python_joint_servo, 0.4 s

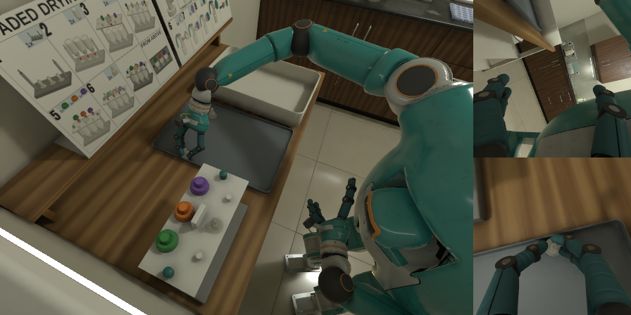R joints 62 77 -55 87 -78 49 -124, 574 -328 27, 34 40 -85, 76 -64 0, 10, tips 0 -15 145, 12 6 146, -12 17 146. L joints 2 -1 -31 121 71 -83 88, 159 -140 45, -31 -94 -12, -40 1 92, 126, tips 0 75 145, 12 -74 147, -12 -74 147. Torso joints 450. Base. Camera 472 116 630, -8 -56 -82, -100 8 4
right.servo_j([1.081, 1.343, -0.965, 1.523, -1.354, 0.862, -2.158])
right.gripper.move(0.010)
right.move_thumb(0.000, -0.015, 0.145)
right.move_index(0.012, 0.006, 0.146)
right.move_middle(-0.012, 0.017, 0.146)
left.servo_j([0.037, -0.012, -0.549, 2.106, 1.247, -1.442, 1.531])
left.gripper.move(0.126)
left.move_thumb(0.000, 0.075, 0.145)
left.move_index(0.012, -0.074, 0.147)
left.move_middle(-0.012, -0.074, 0.147)
torso.move(0.450)
base.move(0.000, 0.000, 0.000)

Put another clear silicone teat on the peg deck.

right.servo_j([1.091, 1.352, -0.960, 1.532, -1.350, 0.875, -2.148])
right.gripper.move(0.000)
right.move_thumb(0.000, -0.013, 0.144)
right.move_index(0.012, 0.005, 0.146)
right.move_middle(-0.012, 0.014, 0.145)
